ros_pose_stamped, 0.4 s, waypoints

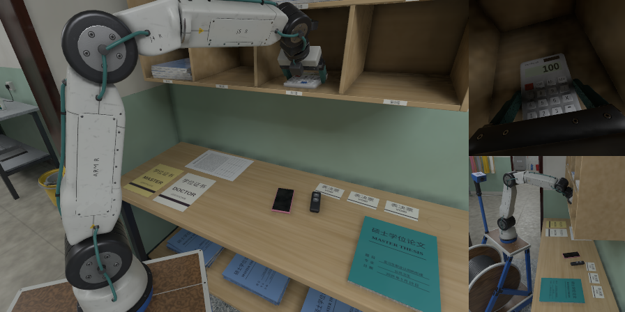R 522 -666 1283, 50 -49 -71, -70 -71 0, 99. Camera -250 -269 1468, 86 -17 -48, -22 -97 -6
pose: {position: {x: 0.5218, y: -0.6657, z: 1.2830}, orientation: {x: 0.855, y: -0.351, z: 0.354, w: 0.144}}
gripper: {position: 0.0991}

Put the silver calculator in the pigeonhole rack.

pose: {position: {x: 0.5221, y: -0.6657, z: 1.2808}, orientation: {x: 0.855, y: -0.351, z: 0.353, w: 0.144}}
gripper: {position: 0.1100}
